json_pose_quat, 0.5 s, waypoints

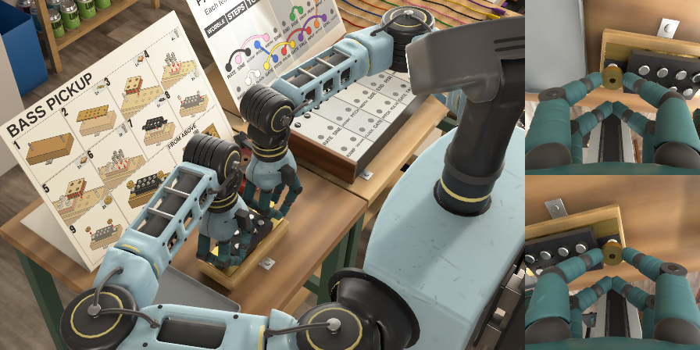R 377 -73 73, -10 2 -99, -20 -98 0, 18, tips 18 -17 130, 19 17 131, -19 4 126, -19 -6 127. L 376 57 73, -10 -2 -99, 14 -99 0, 18, tips 19 17 130, 19 -17 131, -19 -5 127, -19 5 127. Base. Camera -73 584 1016, 40 -55 -73, -80 -60 1
{"right": {"position": [0.377, -0.073, 0.073], "rotation": [0.004, -0.993, 0.102, 0.053], "gripper": 0.018, "thumb": [0.018, -0.017, 0.130], "index": [0.019, 0.017, 0.131], "middle": [-0.019, 0.004, 0.126], "ring": [-0.019, -0.006, 0.127]}, "left": {"position": [0.376, 0.057, 0.073], "rotation": [0.004, 0.996, 0.068, -0.052], "gripper": 0.018, "thumb": [0.019, 0.017, 0.130], "index": [0.019, -0.017, 0.131], "middle": [-0.019, -0.005, 0.127], "ring": [-0.019, 0.005, 0.127]}, "base": [0.000, 0.000, 0.000]}

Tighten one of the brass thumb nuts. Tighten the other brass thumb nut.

{"right": {"position": [0.383, -0.063, 0.075], "rotation": [0.026, -0.911, 0.409, 0.056], "gripper": 0.003, "thumb": [0.019, -0.003, 0.125], "index": [0.018, -0.005, 0.121], "middle": [-0.019, -0.005, 0.122], "ring": [-0.019, 0.004, 0.122]}, "left": {"position": [0.379, 0.068, 0.073], "rotation": [-0.009, 0.967, -0.251, -0.035], "gripper": 0.003, "thumb": [0.019, -0.005, 0.120], "index": [0.019, 0.017, 0.112], "middle": [-0.019, 0.014, 0.115], "ring": [-0.019, -0.014, 0.115]}}
